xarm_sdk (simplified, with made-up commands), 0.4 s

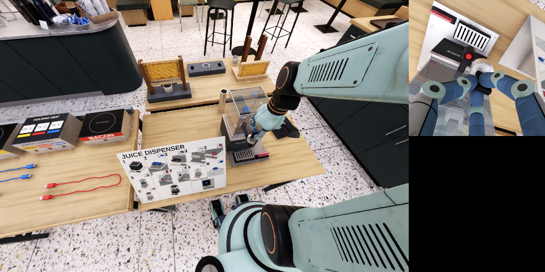R 281 -64 279, 4 3 -100, 7 100 3, 5, tips 0 -7 146, 10 6 146, -10 6 146. Base. Camera 41 197 739, 50 -10 -86, -19 -98 0
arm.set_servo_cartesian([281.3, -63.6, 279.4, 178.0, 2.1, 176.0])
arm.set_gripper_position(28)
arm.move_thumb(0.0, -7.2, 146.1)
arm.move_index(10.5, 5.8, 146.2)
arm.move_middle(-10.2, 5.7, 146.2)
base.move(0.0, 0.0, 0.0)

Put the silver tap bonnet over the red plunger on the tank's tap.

arm.set_servo_cartesian([291.1, -84.1, 247.6, 178.8, 1.5, 179.5])
arm.set_gripper_position(0)
arm.move_thumb(0.0, 1.0, 141.9)
arm.move_index(-3.8, -1.2, 137.8)
arm.move_middle(3.7, -0.5, 138.2)
base.move(-0.1, 0.0, 0.0)
